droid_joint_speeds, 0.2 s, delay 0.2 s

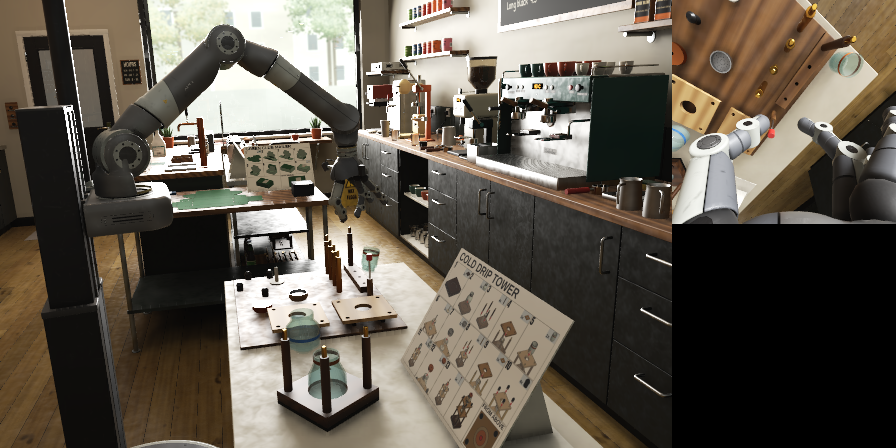R joints -15 44 -14 86 -1 58 -46, 689 63 1033, 3 2 -100, 90 44 4, 38, tips 0 -32 175, 30 124 157, 0 29 178, -30 125 157. Torso joints 885. Base. Camera 119 -1527 1427, 30 92 -25, 95 -32 -4

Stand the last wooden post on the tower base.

[-0.25, 0.29, 0.02, -0.54, -0.11, 0.28, 0.29, 0.75, 0.000, 0.000, 0.000, 0.000, 0.000, 0.000, 0.000, 0.000, 0.000, 0.000, 0.000, 0.000, 0.000, 0.000, 0.000, 0.00]
